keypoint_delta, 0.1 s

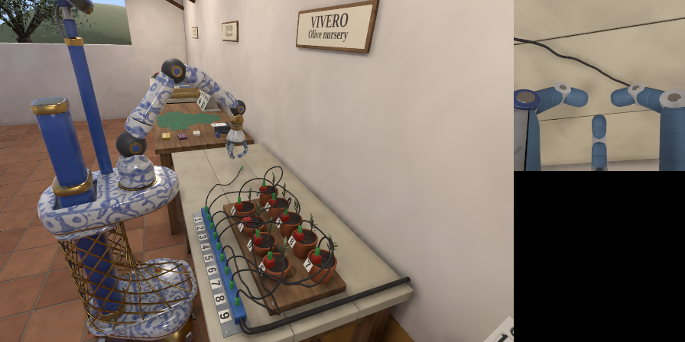R -99 549 1246, -7 100 -4, 30 6 95, 30, tips 0 -23 132, 20 11 132, -20 11 133. Base. Camera 680, 1 45 89, 100 -3 0

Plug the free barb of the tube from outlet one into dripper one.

R508506554532502498498498512t500499501i501500500m500500500 B500500500
